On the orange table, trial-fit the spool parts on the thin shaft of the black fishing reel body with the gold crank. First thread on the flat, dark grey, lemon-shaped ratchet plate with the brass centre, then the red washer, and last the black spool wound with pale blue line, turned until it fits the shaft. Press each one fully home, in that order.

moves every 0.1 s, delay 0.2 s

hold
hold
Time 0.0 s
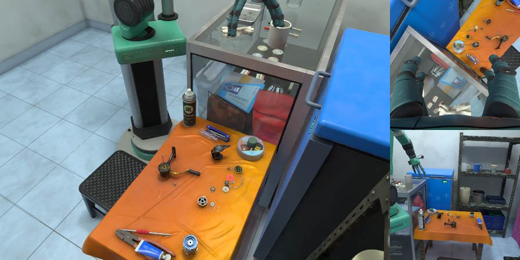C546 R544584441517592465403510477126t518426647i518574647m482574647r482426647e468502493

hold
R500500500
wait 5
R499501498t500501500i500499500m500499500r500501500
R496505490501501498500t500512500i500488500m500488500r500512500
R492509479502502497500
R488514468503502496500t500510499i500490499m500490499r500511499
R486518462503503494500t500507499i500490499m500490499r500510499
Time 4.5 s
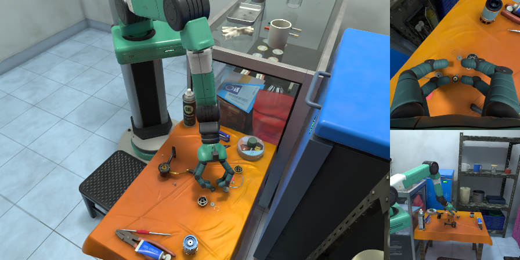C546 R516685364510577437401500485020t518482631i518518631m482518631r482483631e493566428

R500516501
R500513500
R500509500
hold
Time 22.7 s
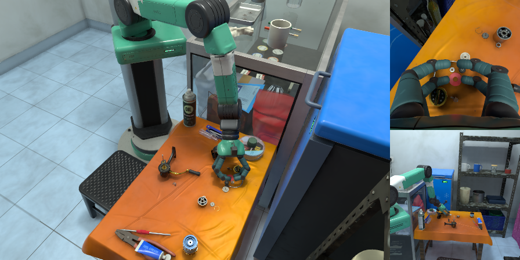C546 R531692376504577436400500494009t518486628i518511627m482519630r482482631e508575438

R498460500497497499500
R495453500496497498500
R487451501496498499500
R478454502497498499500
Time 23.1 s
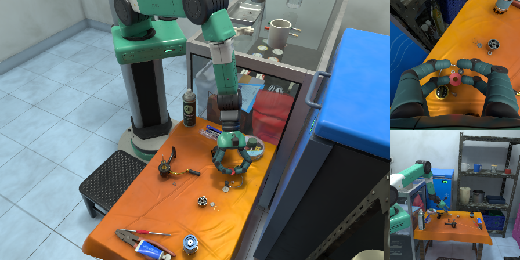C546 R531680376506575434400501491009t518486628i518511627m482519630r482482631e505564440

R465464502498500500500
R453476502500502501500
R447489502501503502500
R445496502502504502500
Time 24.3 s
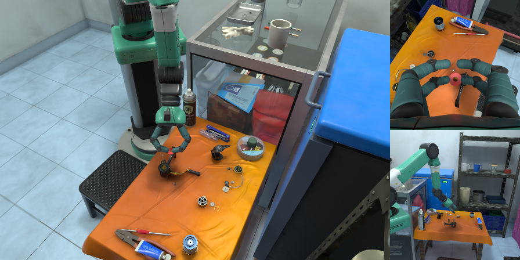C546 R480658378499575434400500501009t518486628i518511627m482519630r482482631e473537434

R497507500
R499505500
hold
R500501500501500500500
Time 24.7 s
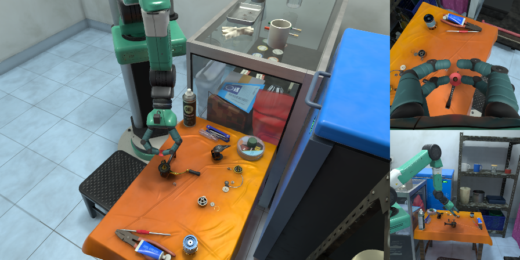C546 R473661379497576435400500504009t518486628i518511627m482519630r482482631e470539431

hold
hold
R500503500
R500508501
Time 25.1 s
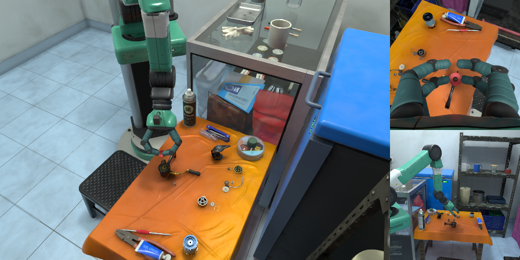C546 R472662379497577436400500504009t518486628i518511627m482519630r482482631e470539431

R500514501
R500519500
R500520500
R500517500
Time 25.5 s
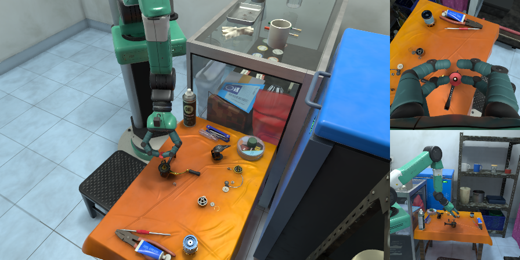C546 R472665379497577436400500504009t518486628i518511627m482519630r482482631e470542429

R500511500
R500507500
hold
hold
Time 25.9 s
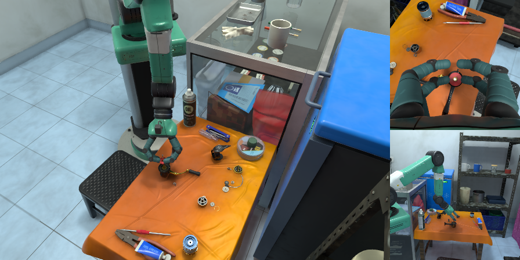C546 R472672379497577436400500504009t518486628i518511627m482519630r482482631e472549425

hold
Rt500499500i500501500r500507496
Rt500496501i500505502m500497498r500503498
Rt500493502i500510503m500502500r500498499
Rt500493502i500511503m500504500r500496500
Rr500495500
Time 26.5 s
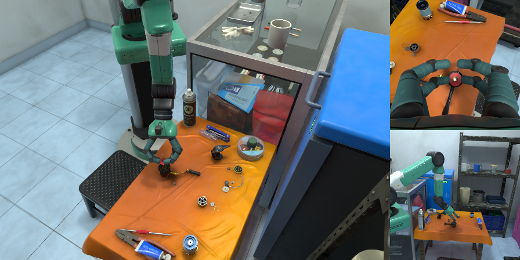C546 R472673379497577436400500504011t518485629i518512628m482519630r482482631e472549425

Rr500497501
Rr500499500
hold
R500499500
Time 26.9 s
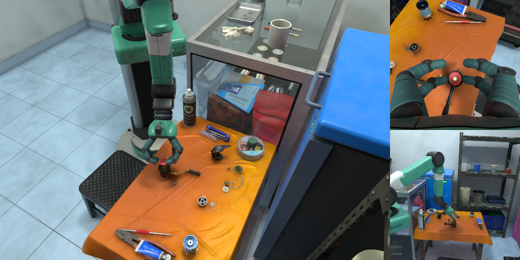C546 R472673379497577436400500504029t518478631i518522631m482523631r482477631e472549425

R500497500
R500497500
hold
hold
Rt500506500i500495500m500495500r500505500
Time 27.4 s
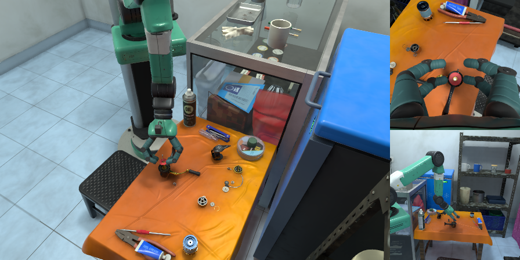C546 R472672379497577436400500504029t518477631i518523631m482523631r482477630e472549425

hold
Ri500495500m500495500r500505500
Rt500502500i500495500m500495500r500505500
Rt500502500m500496500
Rt500502500
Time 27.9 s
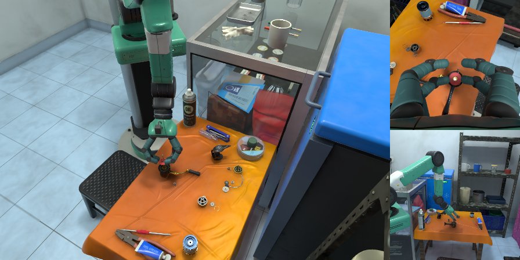C546 R472672379497577436400500504019t518483631i518518631m482518631r482482630e472549425

Rt500500499i500497499m500497499r500503499
Rt500501500i500499500m500499500r500501500
Rt500501499i500497499m500497499r500503499
R500501500t500499500i500501500m500500501r500500501
R500503501t500501500
R500504501r500498501
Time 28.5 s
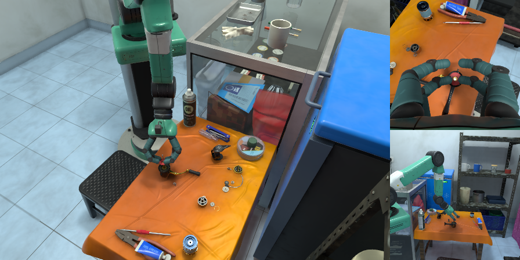C546 R472672379497577436400500504012t518485630i518513630m482513630r482487630e472549425

R500504501m500501500r500499500
R500503500
Rr500499500
Rm500501500
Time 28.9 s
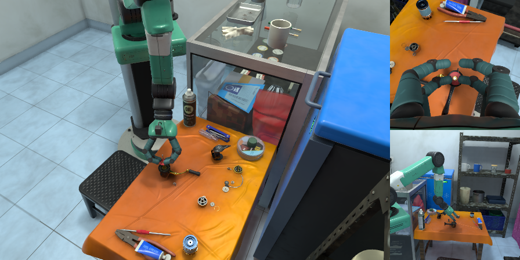C546 R472673379497577436400500504013t518486630i518515630m482513631r482486630e472550425

hold
R500500500t500494500i500506500m500508501r500492501
R500490500t500482501i500518501m500522501r500478501
R500478499t500480505i500520505m500529505r500471505
R502466495499500499500m500518505r500482505
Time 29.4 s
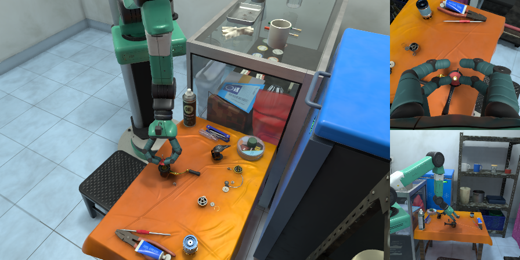C546 R472673379497577436400500504015t518485630i518516630m482515630r482485630e472550425

R505462487499499498500m500505503r500495503
R511472472499497497500t500498501
R516485458499496496500m500497500r500503500
R519495451499495495500m500498500
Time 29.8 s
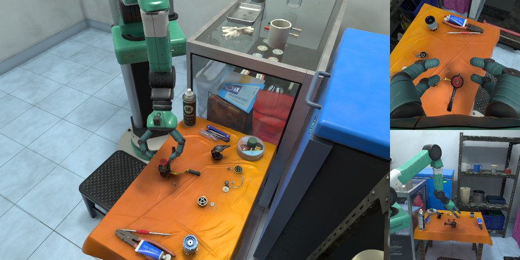C546 R474659375499576435400502503054t518465635i518535635m482538635r482462635e469539431

R519498449498493496500
R520500449498493497500r500501500
R520501450498493498500
R520501449497492499500
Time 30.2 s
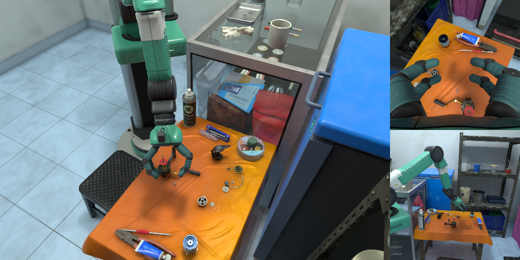C546 R481657357508575434400507496055t518465635i518535635m482536635r482464635e466541428

R519503448497492500500
R519508450497492501500
R519514453497493502500
R518525458498493503500
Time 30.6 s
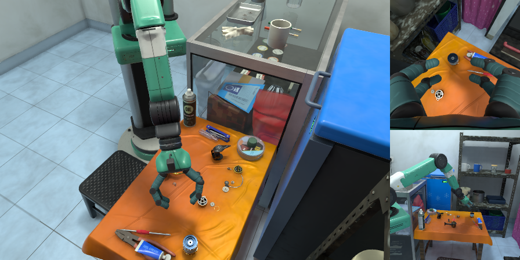C546 R491658333517573433402508484055t518465635i518535635m482536635r482464635e466552422

R516534465499493504500
R510536478500494504500
R505532490501496504500
R503523497501498503500
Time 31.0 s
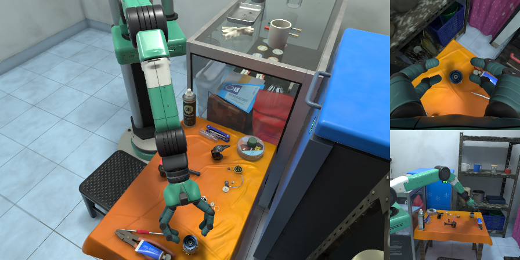C546 R498669317520573434404503473055t518465635i518535635m482536635r482464635e468573415

R501516499
R501508500
R500505501500500500500
hold
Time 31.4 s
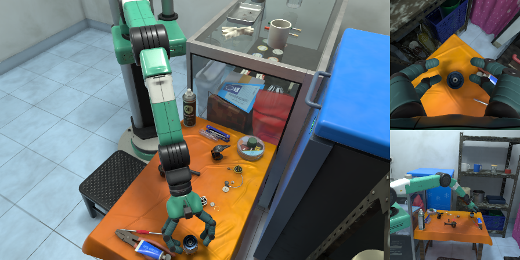C546 R498678315520574436404500471055t518465635i518535635m482536635r482464635e469584413

R500501500
hold
hold
R499506500
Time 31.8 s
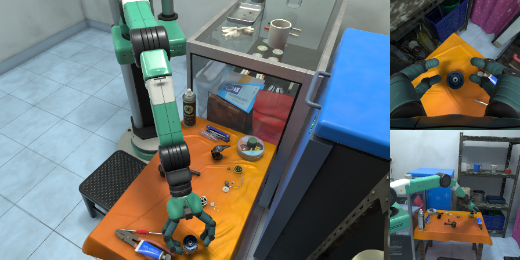C546 R499679315520574436404500471055t518465635i518535635m482536635r482464635e469585413

R499512500
R499516500
R500516500
R500515500
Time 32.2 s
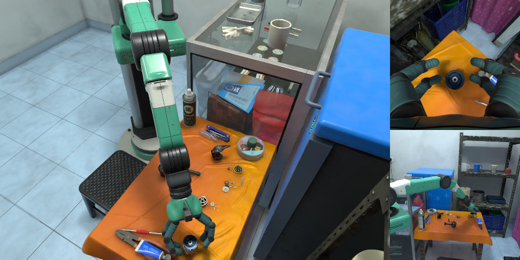C546 R498682315520574436404500471055t518465635i518535635m482536635r482464635e469588412

R500512500
R500506500
hold
hold
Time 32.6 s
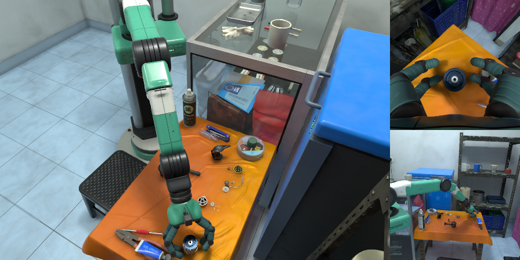C546 R498687315520574436404500471055t518465635i518535635m482536635r482464635e469593412

hold
Rt500512495i500488495m500488495r500512495
hold
Ri500490496m500490496r500510496
Ri500495499m500497499r500503499
Ri500497500m500499499r500501499
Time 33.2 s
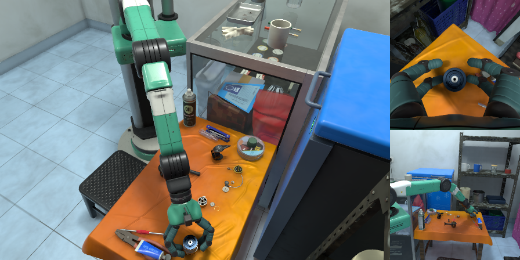C546 R498688315520574436404500471037t518474632i518527632m482527632r482473632e469594412

Rt500502500m500494499r500505499
Rm500493499r500507499
Rm500493499
Rm500492498r500508498
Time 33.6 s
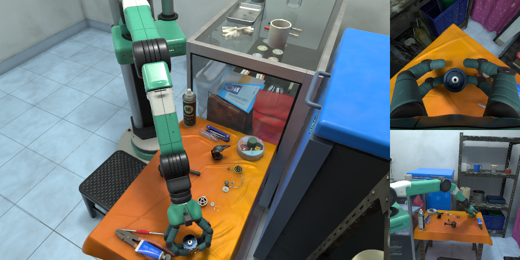C546 R498688315520574436404500471029t518477630i518522631m482526631r482474631e469594412

Rr500509498
Rm500491497r500510497
R500497500m500490497
R500492500r500511496
R500484500m500489496
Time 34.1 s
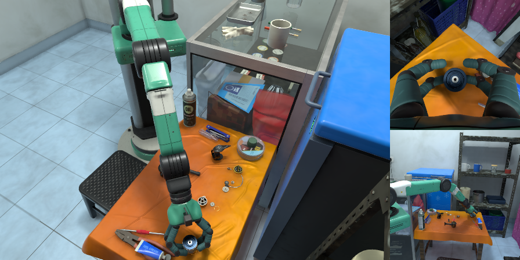C546 R498688315520574436404500471027t518478631i518522631m482526632r482474632e469594412

R500476500499501499500m500488496r500512495
R500466501497503497500m500487495r500513495
R499458503496504495500
R497453508496505495500m500486495r500514494
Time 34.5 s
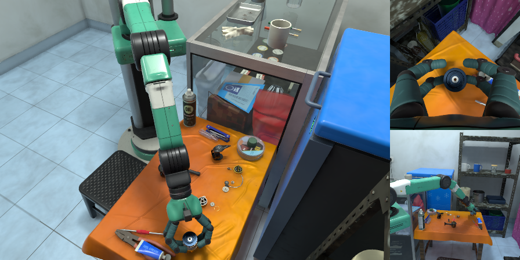C546 R498682315520574435404500471027t518478631i518522631m482526632r482474632e469588412

R494454515497506495500m500486494r500515494
R490459526498506496500m500485494r500515493
R486469537500506498500r500516493
R483481544502506499500m500484493
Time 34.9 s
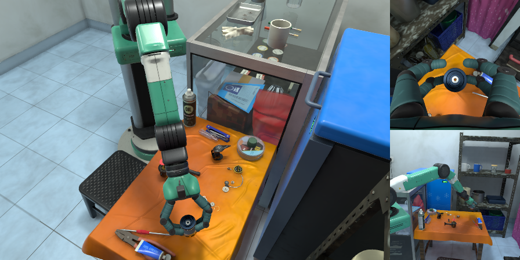C546 R497663319520568430403506478027t518478631i518522631m482525632r482475632e468568416

R481491548504507499500m500483493r500517492
R480498549504507500500m500483492
R480501551503507501500m500482492r500518492
R480501551503506502500r500518491
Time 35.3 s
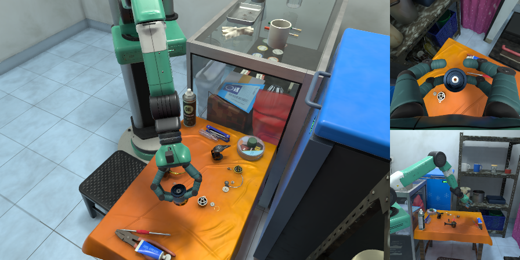C546 R489653339515569429401509488027t518478630i518522631m482525632r482475632e466549423

R480501551503506503500m500481491r500519491
R481501550503506504500
R482501546503505504500m500480491r500520490
R484502541502505504500m500480490
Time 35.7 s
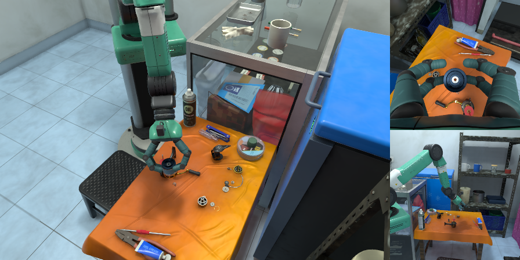C546 R480653360507572431400507497027t518478630i518522631m482525631r482475632e466539430

R486504534502504504500m500479490r500521489
R491507524502502503500
R495509513501501502500m500478490r500522489
R498509505m500478489
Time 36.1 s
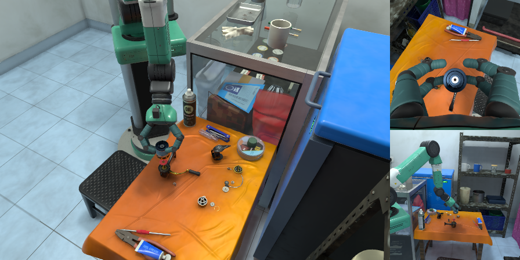C546 R473654376499574433400501503027t518478630i518522631m482525631r482475631e468534434

R500506502r500523488
R500503501m500477489
R500502500m500477489r500524487
Rm500476488
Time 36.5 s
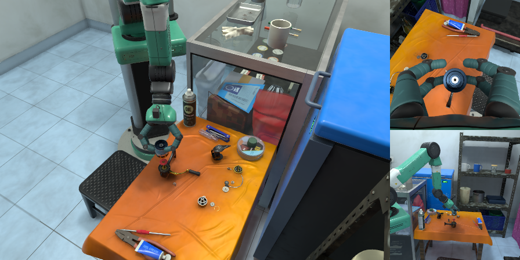C546 R473657379497574433400500504027t518478631i518522631m482525631r482475631e469536433

Rr500525486
hold
Rm500475488r500526486
Rm500475487r500526485
Rm500474487r500527485
Rr500527484
R500505500500501500500m500473487
R500514500500501499500m500473486r500528483
R500517500500501499500
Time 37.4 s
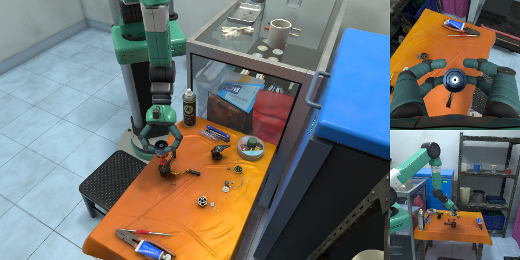C546 R472657379497574433400500504027t518478631i518522631m482525631r482475631e469536433

R499511500m500472486r500529483
R500504500r500529482
Rm500472485
Rm500471485r500530481
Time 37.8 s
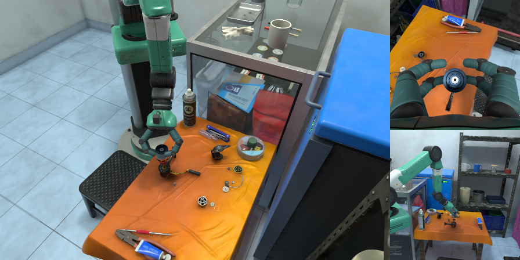C546 R472663379497574433400501506027t518478631i518522631m482525631r482475631e471541430

hold
Rm500471484
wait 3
R500500500501499501500
hold
R500500500500499501500
hold
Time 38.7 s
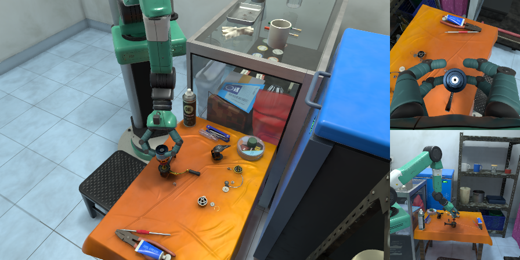C546 R472663379497574433400500505027t518478631i518522631m482525631r482475631e471541430

hold
Rm500471483
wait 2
R500502500
R500503500
R500503500
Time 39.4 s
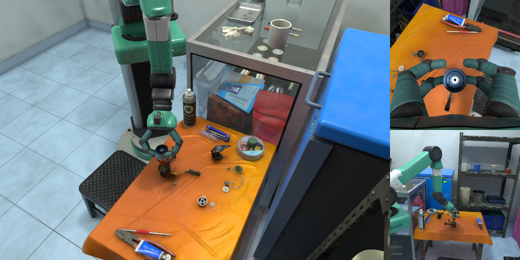C546 R472663379497574433400500504027t518478631i518522631m482525631r482475631e471541430

hold
hold
hold
R500502500500496500500
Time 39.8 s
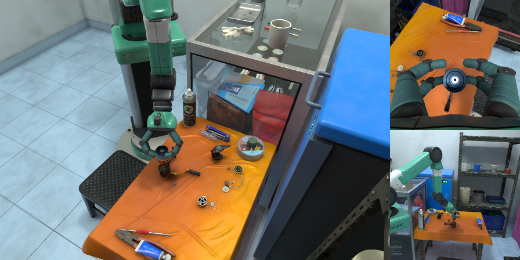C546 R472664379497574433400500504027t518478631i518522631m482525631r482475631e471542429

R501505500500491500500m500471482
R501510500500487500500
R502513500500484500500
R501514501500484499500
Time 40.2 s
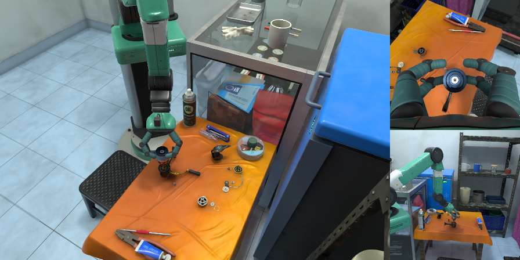C546 R473665379503574433400499496027t518478631i518522631m482525631r482475631e469543428

R502512501500485499500
R501509501500491500500
R501507500
R500505500
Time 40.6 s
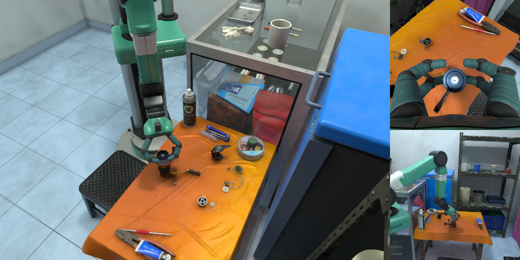C546 R474671379517574435403500474027t518478631i518522631m482525631r482475631e463548423

R500504500
hold
hold
hold
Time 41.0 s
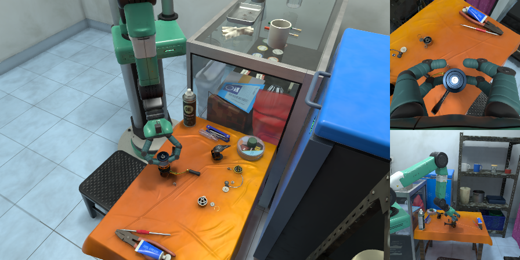C546 R474672379518574435404500473027t518478630i518522631m482525630r482475631e462550422

R500500500
R500497500
R500497500
hold
hold
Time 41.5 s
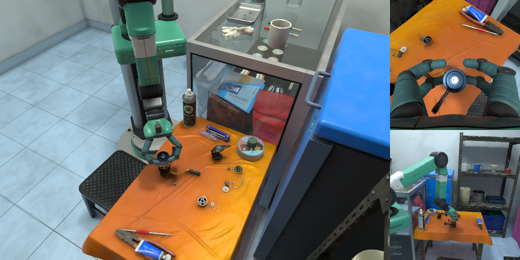C546 R474672379518574436404500473027t518478631i518522631m482525630r482475631e462549422

hold
Rm500471482r500530481
hold
R500502500
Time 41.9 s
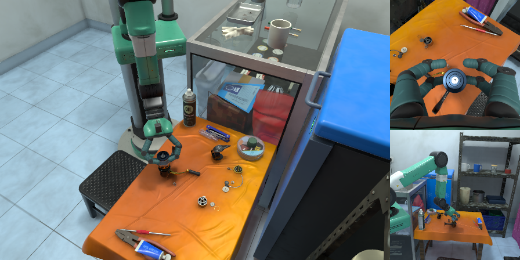C546 R474671379518574435404500473027t518478631i518522631m482524630r482475631e462549422

R500504500
hold
hold
hold
R499502501t500493500i500507500m500477485r500524484
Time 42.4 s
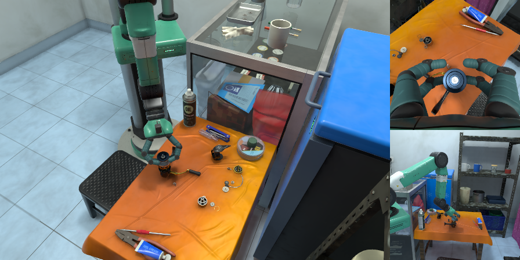C546 R474672379518574435404500474027t518478631i518522631m482525630r482475631e463550422

Rt500487505i500519512m500483503r500518502
Rt500485511i500516512m500483506r500518505
Rt500486512i500514510m500485508r500516507
Rm500491507r500510507
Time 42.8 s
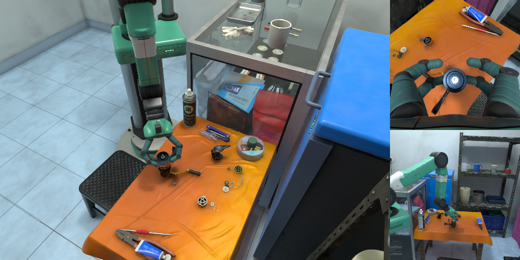C546 R474672379518574435404500474041t518472632i518528634m482525631r482475631e462550422

Rm500494505r500507505
Rt500497502m500497504r500504504
Rt500500499m500499501r500501502
Rt500500499m500501500r500498501
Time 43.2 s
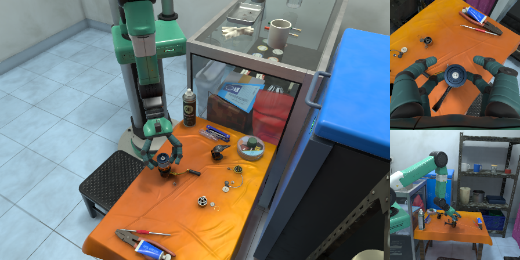C546 R474671379517574435404500474068t518459645i518542644m482527646r482474645e462549422

Rm500504499r500496500
Rm500506499r500493499
Rm500510498r500490498
Rm500510498r500489498
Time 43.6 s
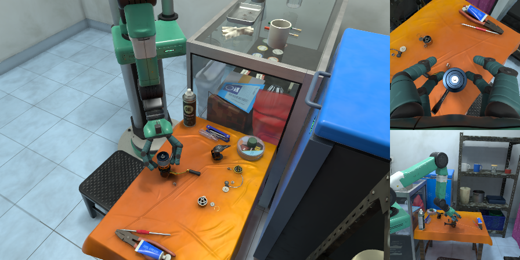C546 R474672379517574435404500474068t518458644i518542644m482530646r482471646e462550422

Rm500508498
Rm500505499r500495499
R500498500
R500492500
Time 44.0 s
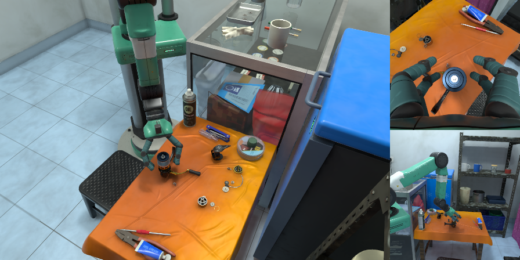C546 R474672379517574435404500474068t518458644i518542644m482540644r482460644e462550421

R500485500
R500475500
R500467500
R500458502
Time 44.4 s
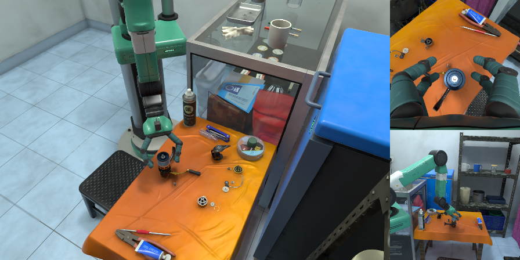C546 R474668379517574435404500474068t518458644i518542644m482541644r482458644e462547423

R499454505
R497456510
R496464515
R496474515
